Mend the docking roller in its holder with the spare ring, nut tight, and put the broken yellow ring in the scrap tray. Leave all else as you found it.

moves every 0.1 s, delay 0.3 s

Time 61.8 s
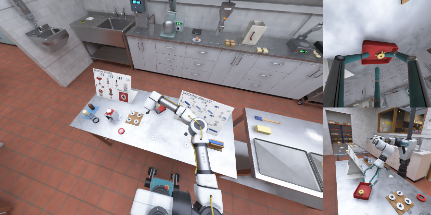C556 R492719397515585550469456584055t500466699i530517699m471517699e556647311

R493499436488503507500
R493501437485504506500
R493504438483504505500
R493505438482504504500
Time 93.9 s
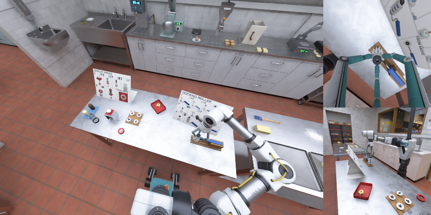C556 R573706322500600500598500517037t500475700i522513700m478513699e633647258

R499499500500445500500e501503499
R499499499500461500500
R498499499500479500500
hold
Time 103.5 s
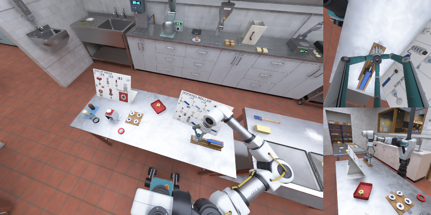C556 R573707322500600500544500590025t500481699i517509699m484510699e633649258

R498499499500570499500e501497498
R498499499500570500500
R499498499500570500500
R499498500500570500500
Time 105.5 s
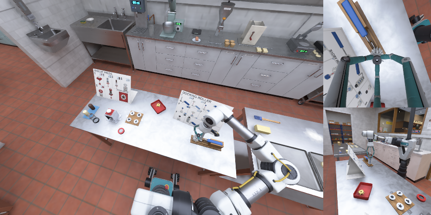C556 R573707322500600500401500488025t500481699i516509699m484510699e633643257

R499498500500531500500
R499499500500516500500
hold
hold
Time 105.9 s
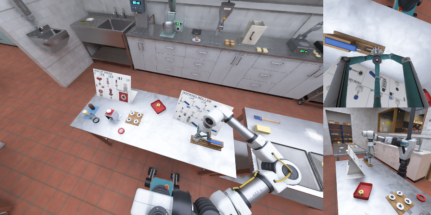C556 R573707322500600500416500554024t500481699i516509699m484510699e633642257

R498498499
hold
R498498499500499500500t500505499i493496498m507496498
R499498499500498500500t500501500i500500501m501500500
R499499499500491500500t500499500i501501500m499501500
R499499499500478500500t500499500i501501500m499501500
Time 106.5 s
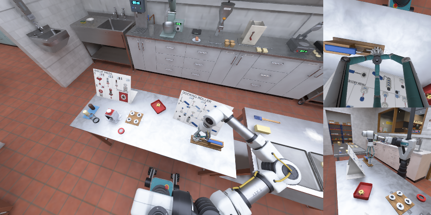C556 R573707322500600500421500561024t500481699i516509699m484510699e633642257

R499499499500462500500t500498499i502501499m499501499
R499499499500447500500t500497500i503501500m498501500e500502500
R499499499500437500500t500497500i503501500m497502500
R498499499500432500500i502501500
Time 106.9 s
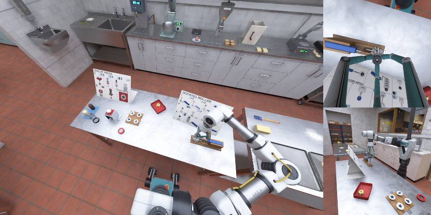C556 R573707322499600500415500552028t500480699i518510700m482511700e633642257

R498498499501430500500i502501500m498501500
R499499499501430500500t500499500e501502498
R499499499500430500500m499500500
R499499499500430500500t500499500m499500500
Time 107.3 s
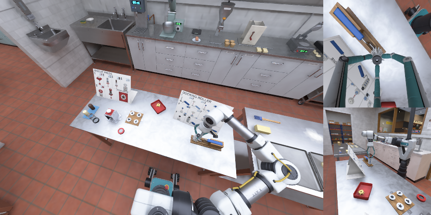C556 R573707322499600499401499486034t500476699i521512700m480512699e633643257

R498499499500430500500
R499499500501431500500
R499498499501431500500e501502498
R499498499500430500500
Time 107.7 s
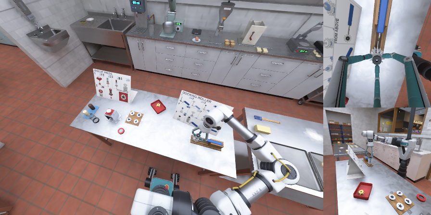C556 R573707322500600499445499417037t500475699i522512700m479513699e633644258

R499498499500430500500
R498499499500430500500
R499499499501430500500
R498499499501430500500e501502498
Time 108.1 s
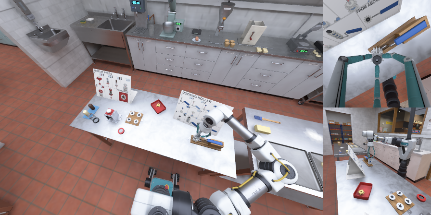C556 R573707322500600500525500403037t500475699i522512700m478513699e633645258

R499499499500430500500
R499499500500430500500
R499499500500431500500
R499499499500431500500
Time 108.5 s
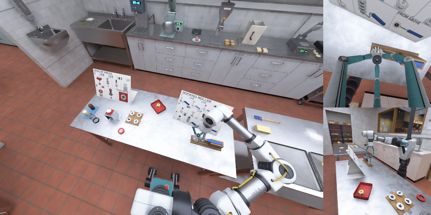C556 R573707322500600500589500454037t500475699i522512700m478513699e633647258

R499498499500430500500e502503497
R498499499500430500500
R499499499500435500500
R499499499500444500500
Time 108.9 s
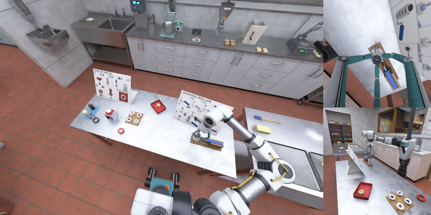C556 R573707322500600500594500534037t500475699i522512700m478513699e633648258

R499499499500460500500
R499499499500477500500
hold
hold
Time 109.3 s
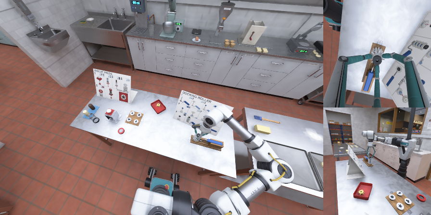C556 R573707322500600500543500591037t500475699i522512700m478513699e633649258

hold
hold
R498498500500501500500t500504500i495498500m505497500
R498498500500502500500t500510500m509495500
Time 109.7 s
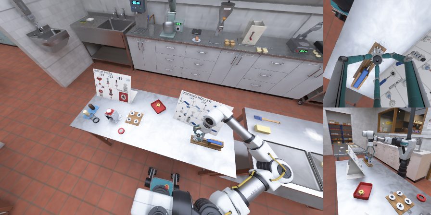C556 R573707322500600500523500597037t500475699i522512700m478513699e633649258

Ri495498500m504498500
R499499499500504500500t500499500i496497500m500499500
R499499499500515500500t500501499i496497498m505497498e502498496
R499499499500529500500t500506498i491494497m511493497
R499499499500546499500i493497497m509494497
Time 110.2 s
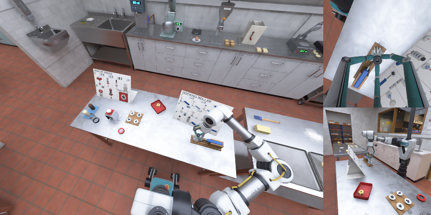C556 R573707322500600500525500597027t500482700i518511700m482511700e633649259

R498499499500558499500t500508498i491497497m509493497
R498499499500566500500i489497497m509492497e501496497
R499499499500569500500
R499498499500570500500
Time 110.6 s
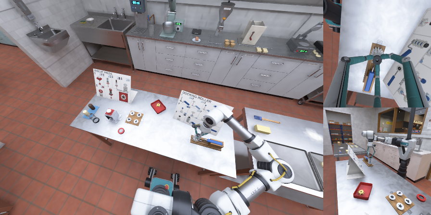C556 R573707322500600500559500580025t500481699i517509699m484510699e633648258

R499499499500570500500
R499499499500570500500t500508498m509491496
R499499499500570499500t500507498m508491496e501499498
R499499499500570499500i490497497
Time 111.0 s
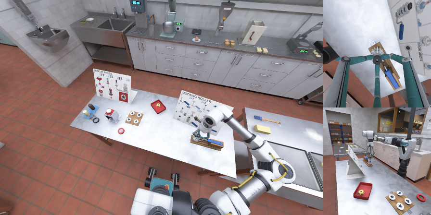C556 R573707322500600500599500511025t500481699i517509699m484510700e633647258

R499499499500570499500t500508498i489497497m509492497
R499499499500570500500e500496498
R499499499500570500500
R499499499500570500500
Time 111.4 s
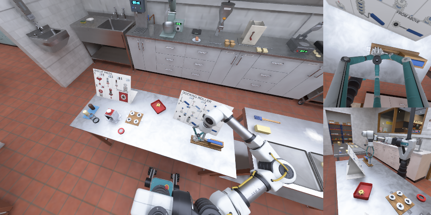C556 R573707322500600500575500434025t500481699i517509699m484509699e633647258

R499499499500570500500
R498499499500570500500e501497497
R498499499500570499500
R498499499500570499500
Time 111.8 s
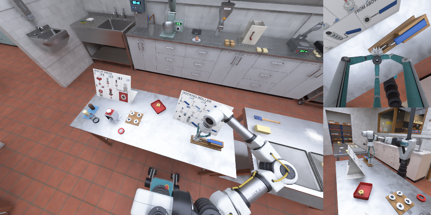C556 R573707322499600500501500400025t500481699i516510699m483510700e633645258

R498499499500570500500t500509498m511491496
R499499500500570500500t500510497i488495496m512490495e501497497
R499499499500570500500t500509498i489496497m511491496
R499499499500570500500t500510497i488495496m512490495
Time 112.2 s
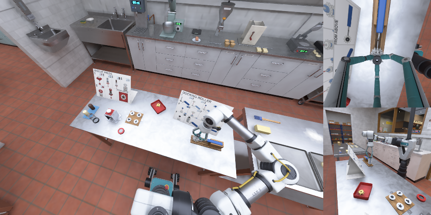C556 R573707322500600500426500432025t500481699i516509699m484509700e633644257

R498499499500568500500t500508498i489496497m511491496
R499499499500560500500i491497497m509492496e501497497
R499499499500549500500i489496497m511491496
R499499499500532500500t500507498i491497497m509491496
